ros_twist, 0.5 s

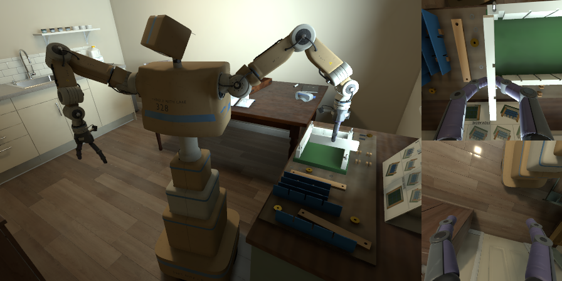R 295 -367 148, 0 0 -100, 0 100 0, 126, tips 0 -74 146, 0 74 147. L -49 701 185, 2 0 -100, -97 26 -2, 7, tips 0 12 145, 0 -12 146. Base. Camera 960 460 713, -82 -28 -49, -29 95 -6

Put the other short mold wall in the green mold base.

right_twist: {linear: {x: 0.001, y: 0.000, z: 0.000}, angular: {x: 0.00, y: 0.00, z: 0.00}}
right_gripper: {position: 0.126}
right_thumb: {thumb_x: 0.000, thumb_y: 0.000, thumb_z: 0.000}
right_index: {index_x: 0.000, index_y: 0.000, index_z: 0.000}
left_twist: {linear: {x: -0.060, y: -0.046, z: -0.083}, angular: {x: 0.00, y: -0.02, z: 0.00}}
left_gripper: {position: 0.000}
left_thumb: {thumb_x: 0.000, thumb_y: 0.000, thumb_z: 0.000}
left_index: {index_x: 0.000, index_y: 0.000, index_z: 0.000}
cmd_vel: {linear: {x: 0.000, y: 0.000}, angular: {z: 0.000}}
